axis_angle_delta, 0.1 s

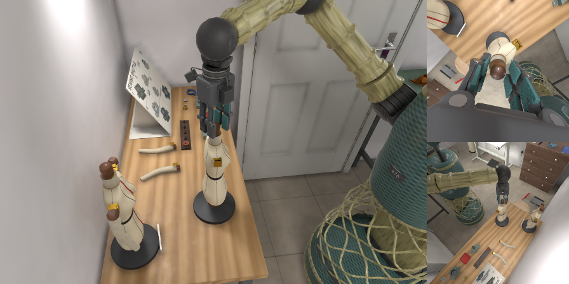R 793 -131 1152, 1 0 -100, -90 -44 -1, 38. Base. Camera 953 426 1614, -20 -71 -67, -96 27 0

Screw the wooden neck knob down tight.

position: 0.0 0.0 0.0; rotation: 0.00 0.00 1.00 21.5
base: 0.0 0.0 0.0
